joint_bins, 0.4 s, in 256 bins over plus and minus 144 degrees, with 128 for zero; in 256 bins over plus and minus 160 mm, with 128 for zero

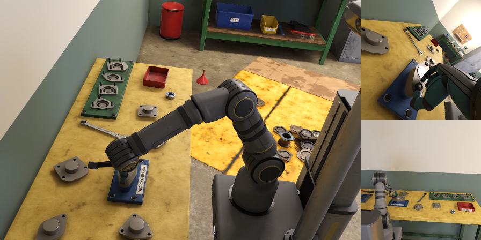R joints -12 24 11 94 -38 85 129, 460 46 68, 0 -3 -100, -7 -100 3, 15, tips 14 20 90, 14 59 92, 5 37 62. Torso joints 469. Base. Camera 355 809 836, -4 -81 -58, -99 -3 11

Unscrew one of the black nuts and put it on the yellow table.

129 139 123 110 146 143 152 50 128 128 128 128 128 128 128 128 128 128 128 128 128
